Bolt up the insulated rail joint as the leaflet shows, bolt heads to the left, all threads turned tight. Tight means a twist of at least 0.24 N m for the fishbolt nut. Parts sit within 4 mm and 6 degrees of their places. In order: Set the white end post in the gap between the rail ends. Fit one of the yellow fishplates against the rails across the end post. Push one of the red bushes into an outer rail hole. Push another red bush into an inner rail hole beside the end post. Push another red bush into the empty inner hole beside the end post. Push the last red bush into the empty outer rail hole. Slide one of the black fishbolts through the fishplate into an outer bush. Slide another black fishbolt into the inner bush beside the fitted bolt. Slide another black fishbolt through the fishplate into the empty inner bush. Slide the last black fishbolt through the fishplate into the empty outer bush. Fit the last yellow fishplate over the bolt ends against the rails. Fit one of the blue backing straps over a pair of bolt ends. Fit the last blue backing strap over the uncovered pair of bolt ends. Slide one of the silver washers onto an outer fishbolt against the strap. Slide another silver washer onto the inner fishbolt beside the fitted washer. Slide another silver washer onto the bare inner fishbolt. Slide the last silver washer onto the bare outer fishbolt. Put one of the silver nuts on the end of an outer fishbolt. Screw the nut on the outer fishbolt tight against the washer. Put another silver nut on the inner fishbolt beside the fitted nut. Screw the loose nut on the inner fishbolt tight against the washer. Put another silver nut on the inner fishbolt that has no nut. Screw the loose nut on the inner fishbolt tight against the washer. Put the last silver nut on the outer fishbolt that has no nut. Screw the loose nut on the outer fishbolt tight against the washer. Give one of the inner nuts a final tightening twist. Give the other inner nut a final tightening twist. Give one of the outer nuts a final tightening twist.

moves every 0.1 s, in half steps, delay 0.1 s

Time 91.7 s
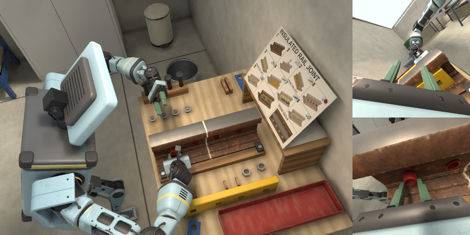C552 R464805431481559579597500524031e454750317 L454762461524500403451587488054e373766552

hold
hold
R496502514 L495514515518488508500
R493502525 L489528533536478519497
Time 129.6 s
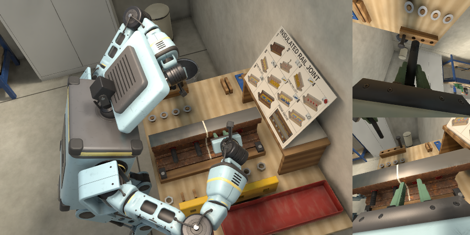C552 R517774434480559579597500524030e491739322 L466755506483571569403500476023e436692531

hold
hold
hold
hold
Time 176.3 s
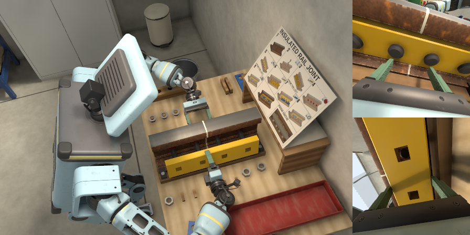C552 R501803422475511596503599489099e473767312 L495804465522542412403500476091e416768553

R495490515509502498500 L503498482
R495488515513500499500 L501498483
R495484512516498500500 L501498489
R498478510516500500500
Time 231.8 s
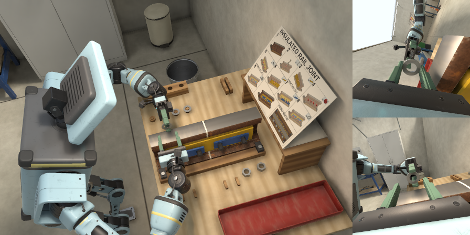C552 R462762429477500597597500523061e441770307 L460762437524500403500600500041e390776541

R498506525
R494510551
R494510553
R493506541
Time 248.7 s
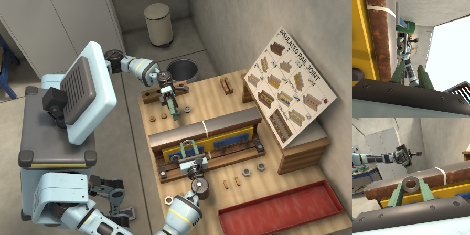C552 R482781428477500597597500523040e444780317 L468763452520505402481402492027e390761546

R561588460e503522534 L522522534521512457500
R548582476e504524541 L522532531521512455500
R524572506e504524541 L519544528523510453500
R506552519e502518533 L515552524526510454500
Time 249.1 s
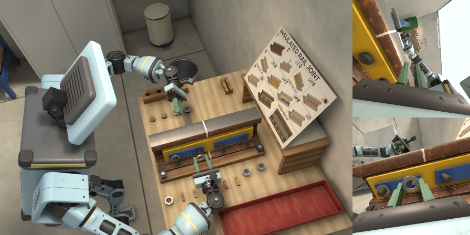C552 R494799422476500597597500524040e444785324 L473769460514515402449416480016e393761544

R499522511 L511556522524510455500
R500504503 L511556519523512453500
L513558518523512453500
L514556519524510452500
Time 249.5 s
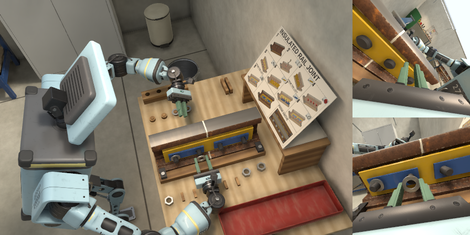C552 R494804424477500597597500523040e444787328 L476781464514527405422444473016e395764542

L513558521526510454500
L514558522524512455500
L514558519523512453500
L517560504521508460500
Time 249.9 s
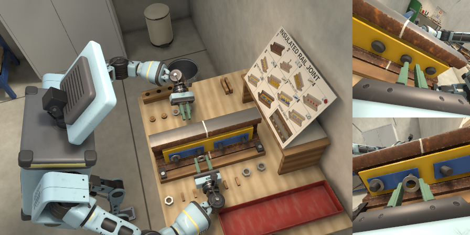C552 R494804424477500597597500523040e444787328 L479794469517538409406480474016e395768541

L517562480514506474500
L513550473508504485500
L507524483
hold
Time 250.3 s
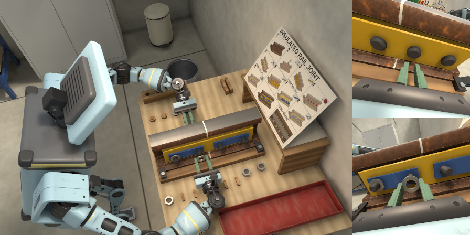C552 R494804424477500597597500523040e444787328 L482805465521542412403500477016e397773537

hold
hold
R498498510 L504496486e507490499
R496498520 L506494473e512492495
R494498521 L505496472
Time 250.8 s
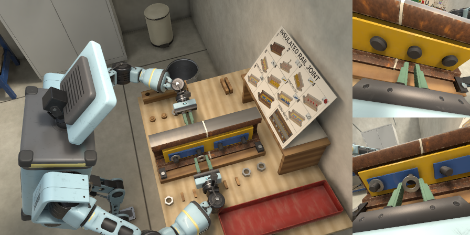C552 R493804425477500597597500523040e444787329 L483805464521542412403500477016e398773537

R496498517 L504500478
R498498510 L504498480
R498500504 L504498483
L502498490
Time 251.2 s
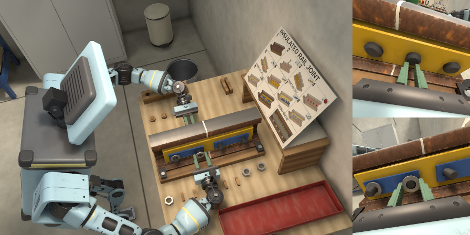C552 R493804428477500597597500523040e445788330 L484804459521542412403500477016e400773535

hold
L501500492
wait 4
R502500496
hold
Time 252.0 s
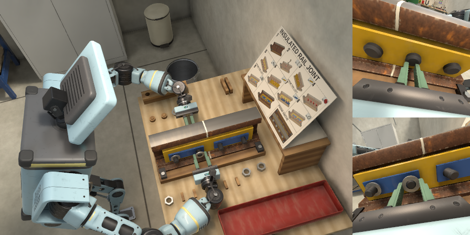C552 R492804428477500597597500523040e445788330 L484804459521543412403500477016e400773535

hold
hold
R497500508
R495500518
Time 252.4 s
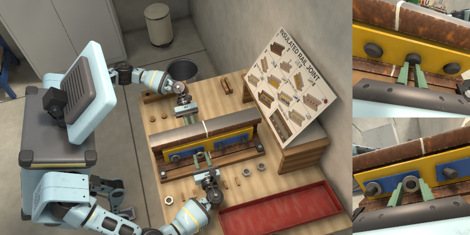C552 R493804428477500597597500523040e445788330 L484804459521543412403500477016e400773535

R493500525
R494500521
R498500513
R498500507500500500517 L500498497500498500500
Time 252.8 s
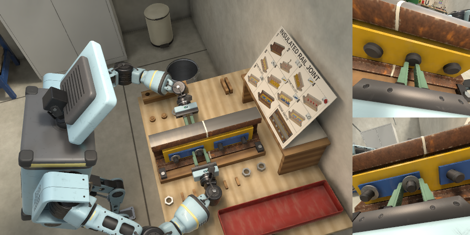C552 R491804432477500597597500523040e445788332 L484804459521543412403500477016e400773535

L489496530507492508500
R498500504 L479494567515484514508
L475494578521476521500
L477498562527470527506
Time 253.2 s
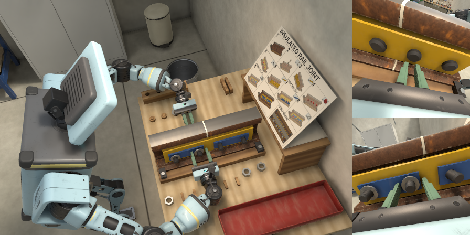C552 R492804433477500597597500523056e445788333 L482804466524549416404496471023e396769540

L478500551531468529500
R496500501 L477500549532466530507
R498494480 L477500552531466529500
R500482460 L475500554529468530507e494442511
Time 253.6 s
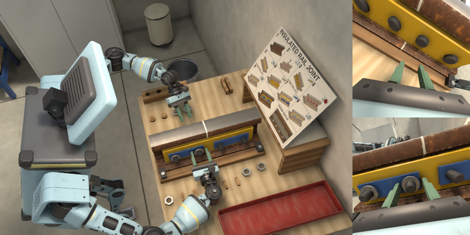C552 R492804432477500597597500523056e445788333 L477804478529571436416487447036e391756547

R482454468 L475500551530468532500
R460426490 L474498549530466532506
R447412504 L473500551529466530500
R446408508500500500503e498464452 L471498552531468529507
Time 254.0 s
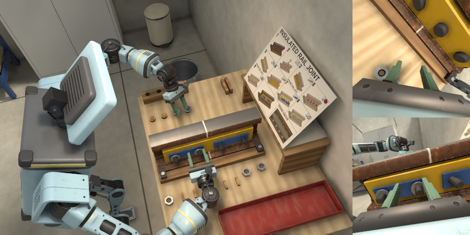C552 R487794427477500597597500523057e443785323 L472804490524589461436485425049e391745548

R446408508e500460457 L471496552532468530500
R447408506e501460465 L471498549529468530504
R447410506e503458470 L473510545527470527500
R450418507 L476522540524474524500
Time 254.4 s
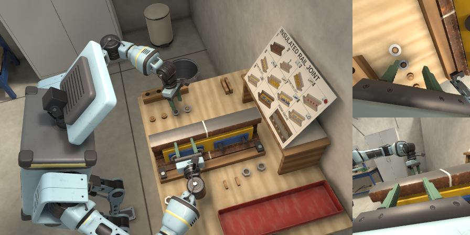C552 R476774429477500597597500523060e443777313 L465803501510599487459493409060e393738547

R469448504 L486518523516484515500
R490482501
L500500500
hold
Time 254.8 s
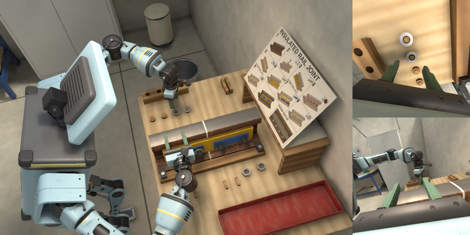C552 R469762430477500597597500523060e443771310 L462806507500600500472500404060e396737545

hold
hold
R501500502
R500500503
hold
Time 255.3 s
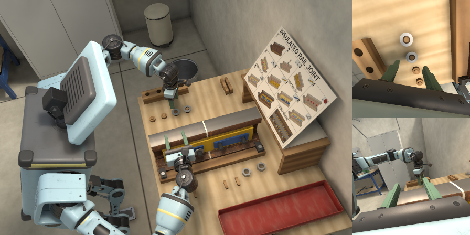C552 R469762430477500597597500523060e443771310 L462806507500600500472500404060e396737545

hold
hold
L497534500
L496568501
L496574501
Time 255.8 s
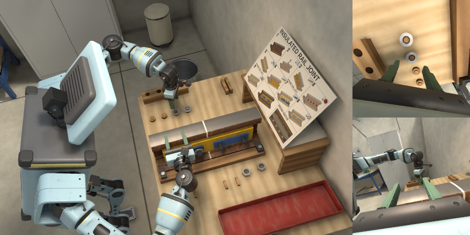C552 R469762430477500597597500523060e444771310 L462809507500600500472500404060e396738545

L498562501
L498550501
L498540501e505512496
L500522500
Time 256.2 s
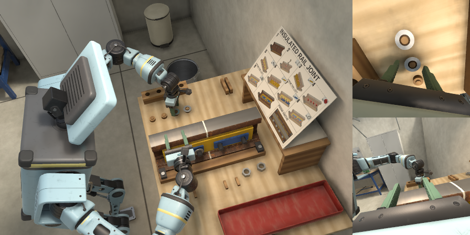C552 R469762430477500597597500523060e444771310 L461823507500600500472500404060e397745544

L500508500
R500500500
L500500500500500500469
hold
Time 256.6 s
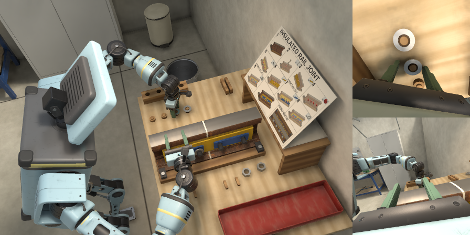C552 R469762430477500597597500523060e443771310 L461826507500600500472500404060e398746544

hold
hold
hold
hold
R482500495 L500466494497500500500
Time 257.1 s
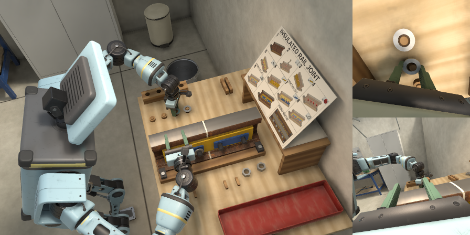C552 R469762430477500597597500523060e443771310 L461826507500600500472500404040e398746544

R467500489 L501434486492498499500
R474500491 L498426462474492501500
L497436436457488503500
R500500500500498500500 L499440426450488501500
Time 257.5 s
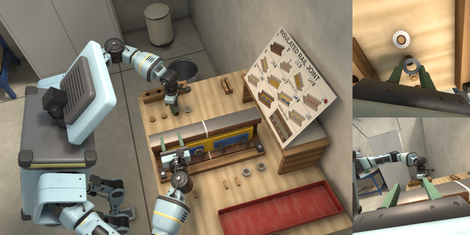C552 R464762429477500597597500523060e441771307 L461815503500600491474491404040e395743545

R500500500 L501442425448488501500
L498442425448486501500
L498440425448486501500e481510511
L499440426448486501500
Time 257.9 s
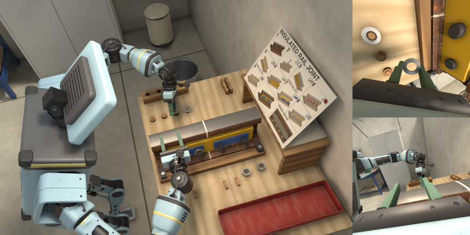C552 R464762429476500597597500524060e442771308 L461802487501589454484455412040e392745548

L502438426449486499500
L501438428449486499500
L501436428448486501500
L500436431448488501500
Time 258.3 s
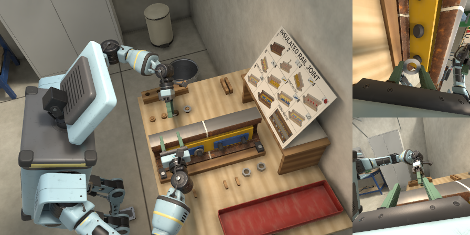C552 R464762429476500597597500524060e442771308 L460789470507565425492425434040e388749549

L502436432449488499500
L502436432448486501500
L500436433448486501500
L500436433449486499500
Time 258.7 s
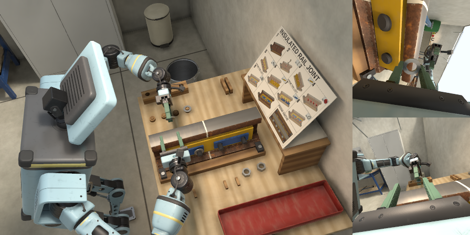C552 R464762429476500597597500524060e442771308 L460774455515532406498405468040e387757549

L501440441452486500500
L501464465469492501500
L501488489
hold
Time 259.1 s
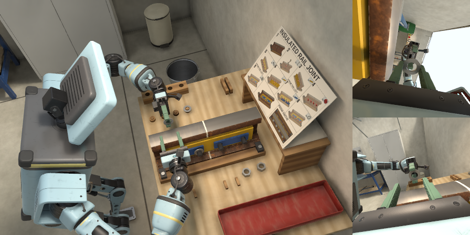C552 R464762429476500597597500524060e442771308 L460763443524500403500400500040e387767546

hold
B501500500
B508500500
B520500500
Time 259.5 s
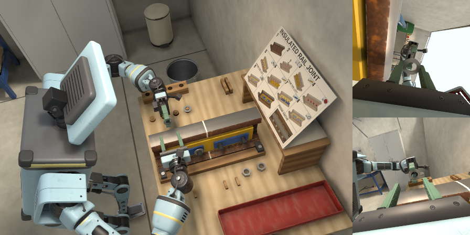C552 R464762429476500597597500524060e442771308 L461762443523500403500400500040e388768546

B534501499
B546501499
B555501499
B560500500
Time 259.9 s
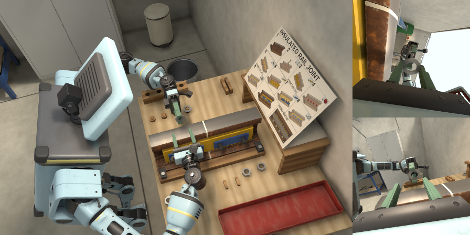C552 R480762433477500597597500523060e454771311 L476762447523500403500400500040e401768549

B560500500
B556500499
B550501499
B540501500
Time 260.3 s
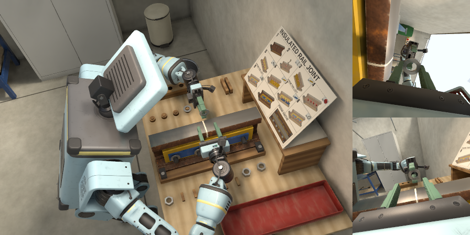C552 R505763438477500597597500523060e479771317 L502763453523500403500400500040e426768555

B527500500
B512500500
hold
hold
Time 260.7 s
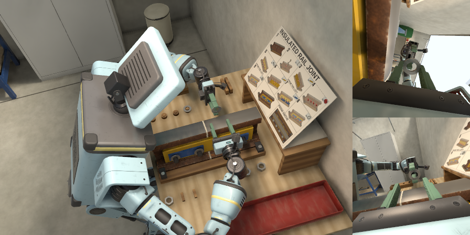C552 R515763441477500597597501523060e492771320 L512763455523500403500400500040e439768558

hold
hold
hold
hold
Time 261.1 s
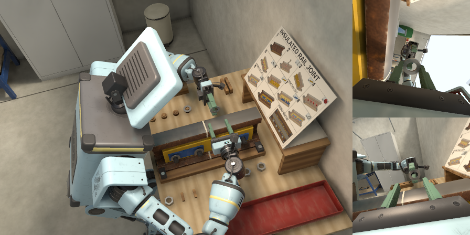C552 R514763441477500597597500523060e491771320 L511762455523500403500400500040e438768558

hold
hold
hold
L509500476
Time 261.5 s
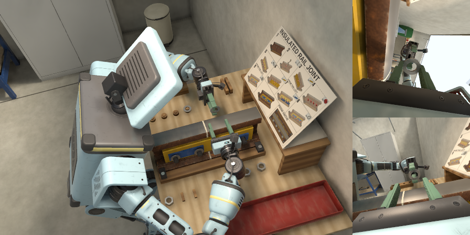C552 R514762441477500597597500523060e491771320 L511762455523500403500400500040e438768558

L516500457
L514500467
L506502489
hold
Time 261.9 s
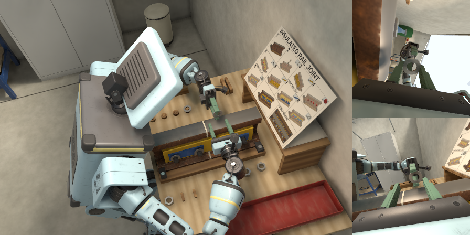C552 R514762441477500597597500523060e491771320 L513762449523500403500400500040e443768555

hold
R504506526
R509510550
R506508553
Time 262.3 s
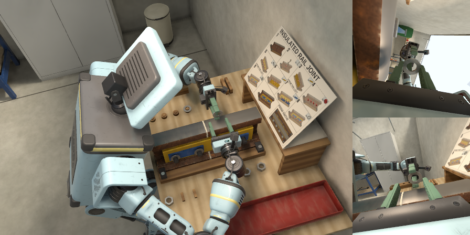C552 R515763445477500597597500523060e492772322 L513762449523500403500400500040e443768555

R499506541
R495502531
R494500524
R496500514
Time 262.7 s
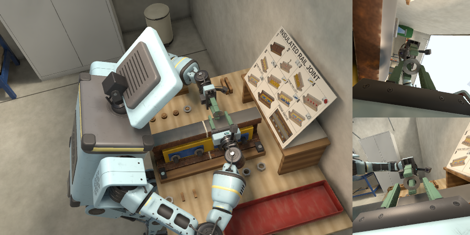C552 R515764453476500597597500524060e496773329 L513762449523500403500400500040e443768555

R500500506
R500500500
R500500500500500500469
hold
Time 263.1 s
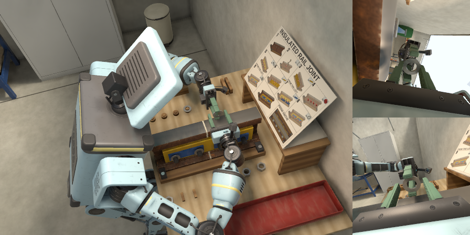C552 R514764455477500597597500523060e497773331 L513762449523500403500400500040e443768555

R500500500
hold
hold
hold
L501500502500498500526
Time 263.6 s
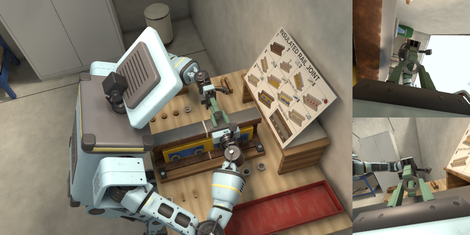C552 R515764455477500597597500523040e497773331 L513762449523500403500400500040e443768555

hold
hold
hold
hold
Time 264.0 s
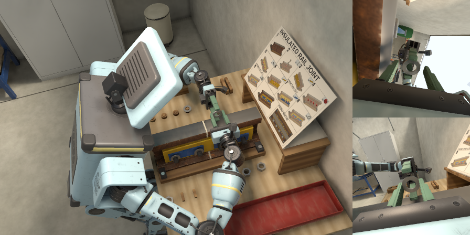C552 R514764455477500597597500523040e497773331 L513762449524500403500400500066e443768555

hold
R506500473 L496500517
R515498426 L489500545500502497500
R519514403 L485500556505502490472
R515546410e456510443 L485504550510504481500
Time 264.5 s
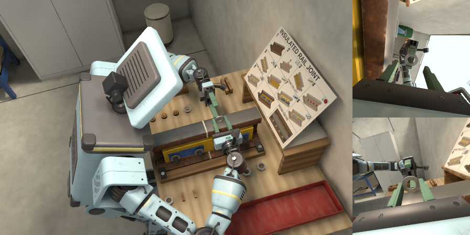C552 R517764444477500597597500523040e494773325 L512763456523500403498400500066e440768557

R512578431 L487508540513508473460
R510600451 L491510535515508468464
R507610465 L491516532519510464500
R505612469 L491526529523510456500
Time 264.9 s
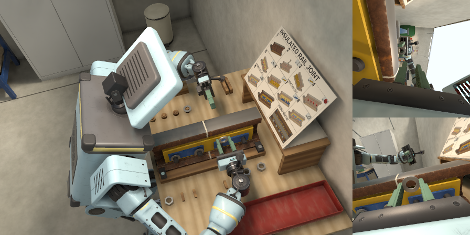C552 R519782430477500597597500523040e485778316 L509764464519506402477403490016e434768560

R503602482 L491538524523512453500
R498584507e492532521 L493548519523512453500
R496554520e500520521 L495554515524512452500
R496524511 L496556514524512452500
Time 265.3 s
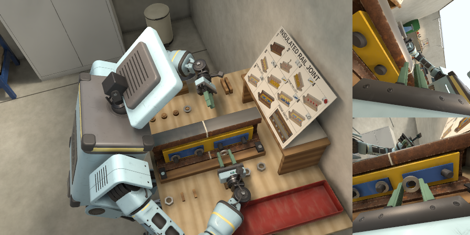C552 R519802429476500597597500524040e481787319 L507773469514517403444420478016e432769561

L496554514524512452500
R500500500 L496554514524512452500
L498554515524512452500
L498554515526510454500e488504505
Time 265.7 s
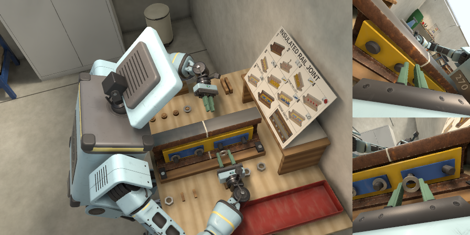C552 R518804429476500597597500524040e481788320 L507785472514529405417451473016e430772560

R500498500 L498554515524510452500e487502506
L498554515524512452500
L501556502521510460500
L507560478515508471500
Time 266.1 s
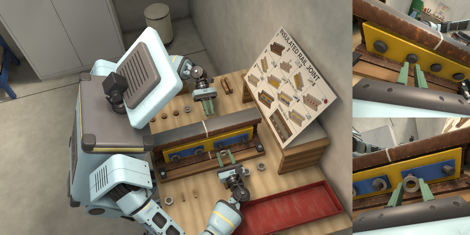C552 R518804429476500597597500524040e481788320 L507797476519540410404489474016e427773561

L508550469510504484500
L504524483
hold
L498500501500500500500
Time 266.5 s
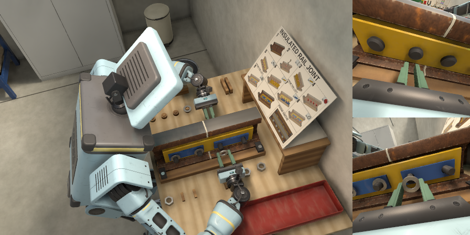C552 R519804429476500597597500524040e481788320 L508805471521542412403500477016e429778559

hold
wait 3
R499500498
hold
hold
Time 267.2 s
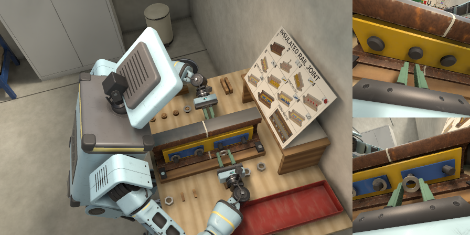C552 R518804429476500597597500524040e481788320 L508805471521542412403500477016e429778559

hold
Re506490498
R498500501e513474494
Re520466493
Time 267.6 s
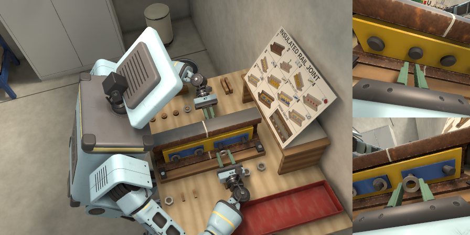C552 R518804429476500597597500524040e481788320 L508805471521542412403500477016e429778559

Re522464494
Re523464496
Re521462497
Re521464500
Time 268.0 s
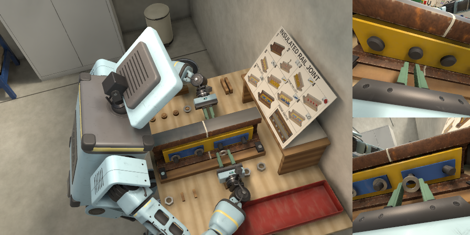C552 R518804429477500597597500523040e486780319 L508805471521542412403500477016e429778559

Re520464501
Re521466503
R500500500e521464506
Re519464507
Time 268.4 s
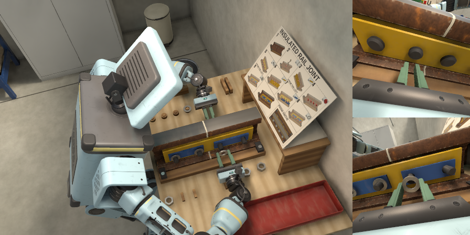C552 R518804429477500597597500523040e490772319 L508805471521542412403500477016e429778559

Re521464508
R498502501e521466511
Re519466513
Re520464514
